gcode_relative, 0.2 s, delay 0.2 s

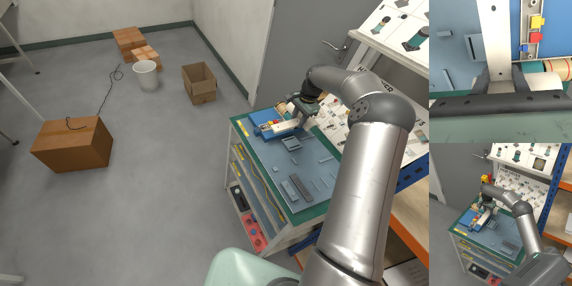R 702 81 928, -1 0 -100, 73 68 -1, 39. Camera 2 179 1545, 58 24 -78, 38 -92 0

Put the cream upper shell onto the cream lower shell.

G91 G1 X11.9 Y15.0 Z-12.6 A0.0 B0.0 C0.0 S29.0
